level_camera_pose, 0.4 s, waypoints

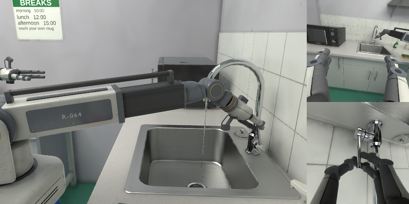R 365 308 770, 78 59 23, -35 9 93, 0, tips 0 -8 144, 12 13 146, -12 0 143. L -555 202 1114, 100 7 2, 2 -5 -100, 126, tips 0 75 145, 12 -74 147, -12 -74 147. Camera 617, 0 28 96, 100 -1 0
R591577442578559523465509593000t500500500i500500500m500500500 L361551528600507502502495400126t500500500i500500500m500500500

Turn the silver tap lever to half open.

R588578443585547523467515593000t500527483i500473486m500489493
